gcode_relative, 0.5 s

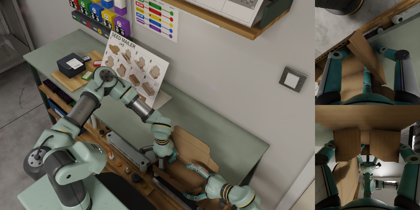R 468 -57 62, -1 90 -44, -87 21 45, 125, tips 0 -80 145, 62 39 146, -52 30 147. L 464 103 17, 0 -7 -100, -1 100 -7, 43, tips 0 31 146, 24 -16 146, -24 -16 146. Base. Camera -66 -347 1106, 51 47 -72, 68 -73 0

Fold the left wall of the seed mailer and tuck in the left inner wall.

T1 G91 G1 X0.0 Y0.0 Z0.0 A0.0 B0.0 C0.0 S110.1
T2 G91 G1 X0.0 Y0.0 Z0.0 A0.0 B0.0 C0.0 S42.2
T2 M100 (thumb) 0.0 -2.5 -0.2
T2 M100 (index) -2.3 3.3 1.6
T2 M100 (middle) 3.8 4.7 0.9
